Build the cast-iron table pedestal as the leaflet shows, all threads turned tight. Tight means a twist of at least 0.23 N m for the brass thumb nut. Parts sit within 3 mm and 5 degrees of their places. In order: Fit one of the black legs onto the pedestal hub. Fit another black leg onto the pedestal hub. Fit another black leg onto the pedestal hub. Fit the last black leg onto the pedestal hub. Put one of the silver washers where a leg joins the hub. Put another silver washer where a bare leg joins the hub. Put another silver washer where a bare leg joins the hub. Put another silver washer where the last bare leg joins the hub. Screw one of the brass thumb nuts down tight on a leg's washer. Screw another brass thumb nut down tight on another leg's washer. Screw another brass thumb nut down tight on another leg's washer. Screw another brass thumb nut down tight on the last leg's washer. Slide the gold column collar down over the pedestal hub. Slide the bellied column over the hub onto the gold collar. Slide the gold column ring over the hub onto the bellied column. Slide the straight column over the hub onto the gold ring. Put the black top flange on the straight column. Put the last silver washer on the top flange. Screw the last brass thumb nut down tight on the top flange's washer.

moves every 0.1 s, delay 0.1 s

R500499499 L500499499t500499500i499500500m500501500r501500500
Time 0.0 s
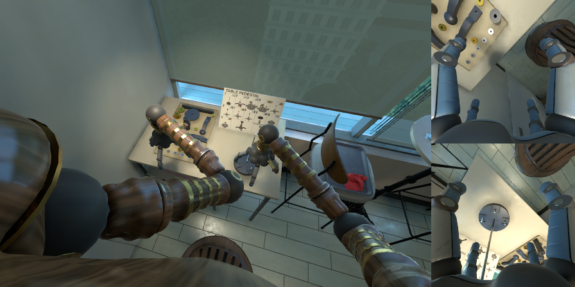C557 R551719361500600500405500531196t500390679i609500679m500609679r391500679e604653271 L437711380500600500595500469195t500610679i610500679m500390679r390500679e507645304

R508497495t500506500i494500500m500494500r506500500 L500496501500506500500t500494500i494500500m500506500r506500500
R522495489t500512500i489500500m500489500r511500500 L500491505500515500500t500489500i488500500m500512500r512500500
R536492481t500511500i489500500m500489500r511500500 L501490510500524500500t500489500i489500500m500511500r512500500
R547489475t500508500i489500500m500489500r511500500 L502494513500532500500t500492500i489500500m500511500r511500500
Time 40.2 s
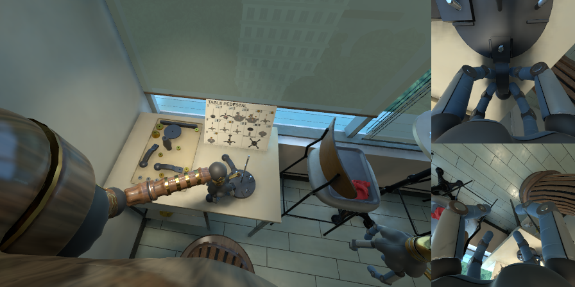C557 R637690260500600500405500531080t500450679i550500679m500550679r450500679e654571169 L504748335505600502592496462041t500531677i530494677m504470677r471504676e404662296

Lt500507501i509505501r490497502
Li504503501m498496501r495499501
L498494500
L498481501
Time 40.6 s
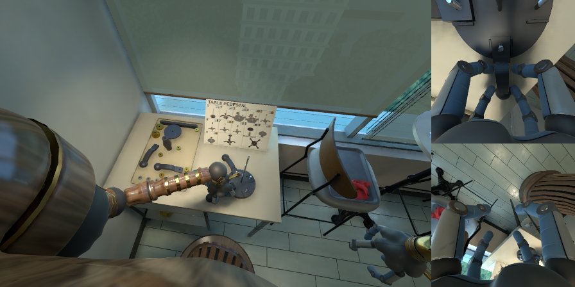C557 R637690260500600500405500531080t500450679i550500679m500550679r450500679e654571169 L504748335505600502592496462060t500539678i540500678m500460678r460500678e404662296

L492468503500501500500
L479459509500504501500
L467456515500507502500
L458459520500508503500
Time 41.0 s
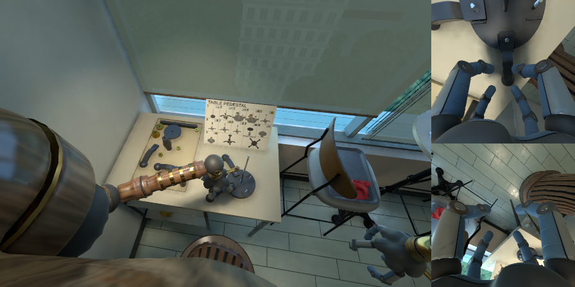C557 R637691260500600500405500531080t500450679i550500679m500550679r450500679e654571169 L498733339505600503591497458059t500539678i540500679m500460678r460500678e399659298

L453464522500509504500
L449470524499510504500
L446478525499511505500
L444487527499512505500e465467512
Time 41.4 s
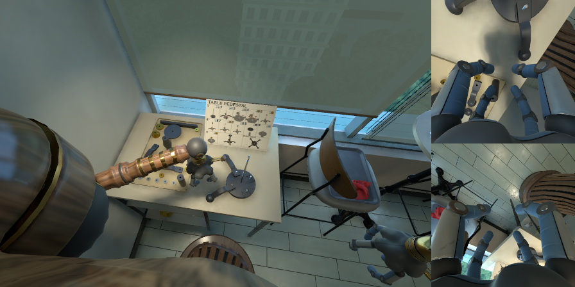C557 R637690260500600500405500531080t500450679i550500679m500550679r450500679e654571169 L477718349500600503584502445059t500539678i540500679m500460678r460500678e384648303

L442495528499512505500e466466510
L442501528499511505500e469468507
L443506527499511504500e473470504
L443513527499511504500e478473503
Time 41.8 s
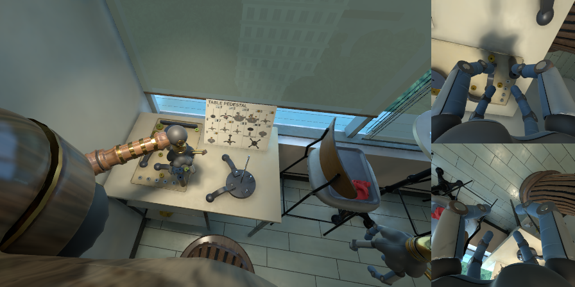C557 R637690259500600500405500531080t500450679i550500679m500550679r450500679e654571169 L452717361493600502572507431059t500539678i540500679m500460678r460500678e370634307

L446520525500510504500e484479503
L453527522500509504500
L463531517500507503500
L477531510500505502500
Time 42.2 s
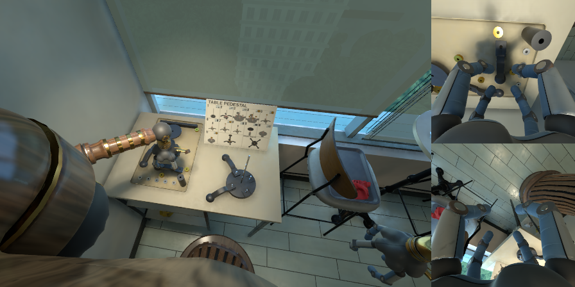C557 R638690259500600500405500531080t500450679i550500679m500550679r450500679e655571169 L430727372488599502561509421059t500539678i540500679m500460678r460500678e362624308

L489525504
L497512500
hold
hold
